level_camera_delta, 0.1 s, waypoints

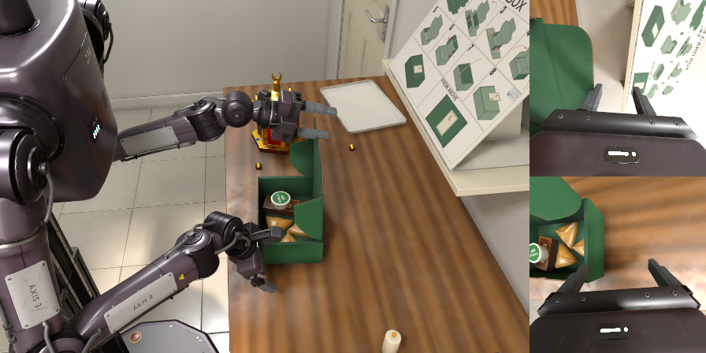R -20 858 639, 42 88 24, 10 22 -97, 110. L 121 602 840, 97 22 1, 22 -97 0, 56. Base. Camera 1796, -2 67 74, 100 4 0

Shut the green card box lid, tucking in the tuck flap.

R500508497496500501500 L479507499500500496501 B500500500
